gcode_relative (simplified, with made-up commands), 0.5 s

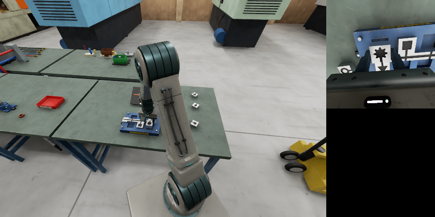R 492 -1 82, 1 0 -100, 51 86 1, 44. Base. Camera -2 118 735, 64 -28 -72, -40 -92 0

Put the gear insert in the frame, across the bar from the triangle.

G91 G1 X1.3 Y-0.7 Z-22.4 A0.0 B0.0 C0.0 S33.6
